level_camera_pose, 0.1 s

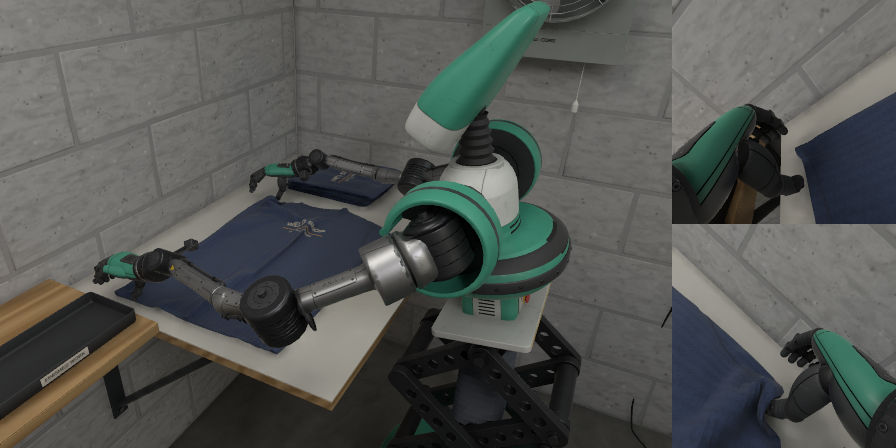R -224 719 1553, -45 89 7, -88 -45 14, 65, tips 15 6 124, 21 87 126, 4 85 126, -13 86 122, -29 85 110. L -497 721 1038, -41 89 21, 78 46 -42, 62, tips 15 -7 124, 21 -84 125, 3 -84 125, -13 -85 122, -28 -87 110. Base. Camera 1563, 1 47 88, 100 -1 0
R444680638455589507412455514065t500500500i500500500m500500500r500500500l500500500 L376680510459589521578546458062t500500500i500500500m500500500r500500500l500500500 B500500500

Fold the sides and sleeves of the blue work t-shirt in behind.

R443680639456590508412455515065t500500499i500500499m500502500l502504499 L375680510460589521579545458065i500497500m501498500r501498499l501498499
